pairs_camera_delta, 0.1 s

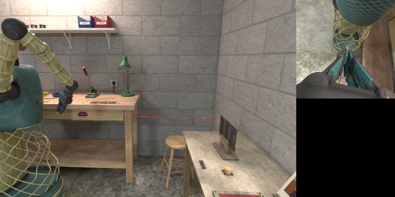R -671 92 1424, -51 81 28, 20 -21 96, 3. Base. Camera 1326, 0 -98 -22

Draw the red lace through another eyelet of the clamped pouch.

position x=+0 y=+0 z=+0 rotation rx=+0.0 ry=+0.0 rz=+0.2 grip=-3 | base forward=-23 left=+0 turn_left=+0.0
